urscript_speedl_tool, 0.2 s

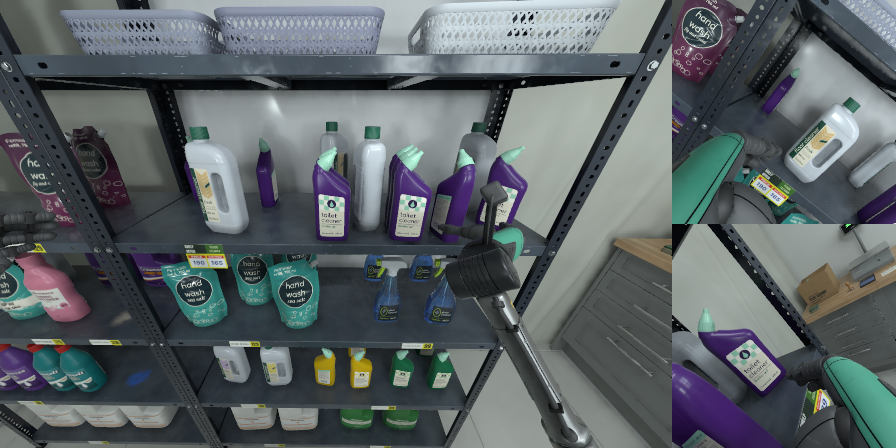R 290 224 415, 1 26 97, 100 0 -1, 96, tips 16 -18 120, 21 109 123, 4 111 123, -12 112 119, -28 109 99. L -389 145 241, 80 26 54, 56 0 -83, 96, tips 15 17 120, 21 -109 123, 4 -112 123, -13 -112 119, -28 -109 99. Base. Camera 299, 0 46 89, 100 0 0

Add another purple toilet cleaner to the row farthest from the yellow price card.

speedl(in_tool([0.000, 0.000, 0.000, 0.00, 0.00, 0.00]), a=5) # right
rq_move(0) # right
set_thumb([0.000, 0.000, 0.000]) # right
set_index([0.000, 0.000, 0.000]) # right
set_middle([0.000, 0.000, 0.000]) # right
set_ring([0.000, 0.000, 0.000]) # right
set_little([0.000, 0.000, 0.000]) # right
speedl(in_tool([0.000, 0.000, 0.000, 0.00, 0.00, 0.00]), a=5) # left
rq_move(1) # left
set_thumb([0.000, 0.000, 0.000]) # left
set_index([0.000, 0.000, 0.000]) # left
set_middle([0.000, 0.000, 0.000]) # left
set_ring([0.000, 0.000, 0.000]) # left
set_little([0.000, 0.000, 0.000]) # left
set_base([-0.004, -0.263, 0.00])
